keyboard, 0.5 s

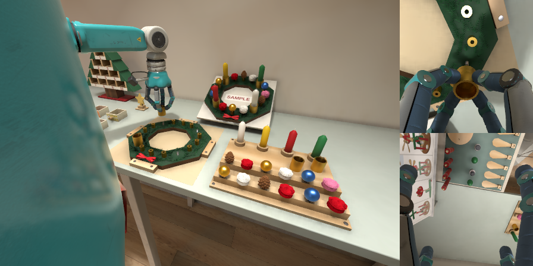R 512 -93 -59, 0 100 0, -55 0 83, 126, tips 0 -73 123, 72 0 123, 0 72 123, -72 0 123. L -139 233 573, -1 100 0, -100 -1 1, 22, tips 0 18 122, 18 0 123, 0 -18 122, -17 0 123. Base. Head 57 31. Camera 314, 0 51 86, 100 0 0

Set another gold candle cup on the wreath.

L> f37 x15
